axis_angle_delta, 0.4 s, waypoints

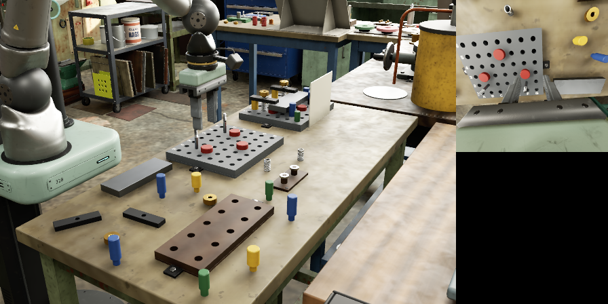R 438 163 106, 0 0 -100, 0 -100 0, 44. Base. Camera 1055 -666 483, -51 76 -40, 83 55 -2

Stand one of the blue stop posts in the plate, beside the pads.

position: 1.7 -15.7 -0.4; rotation: -0.95 0.29 0.06 0.3
base: 0.0 0.0 0.0
